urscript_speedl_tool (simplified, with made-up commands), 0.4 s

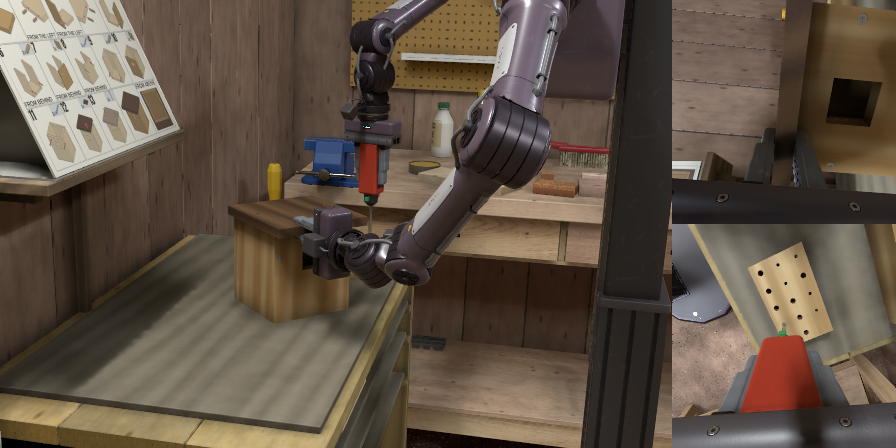R 83 393 1856, 0 100 0, -86 0 51, 42. L -48 410 1500, -54 0 84, 0 100 1, 15. Base. Camera 595, 1 26 97, 100 -2 0

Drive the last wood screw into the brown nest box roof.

right: speedl(in_tool([-0.001, 0.000, -0.041, 0.00, 0.00, 0.00]), a=5)
right: rq_move(181)
left: speedl(in_tool([0.000, 0.000, 0.001, 0.00, 0.00, 0.00]), a=5)
left: rq_move(255)
set_base([0.000, 0.000, 0.000])
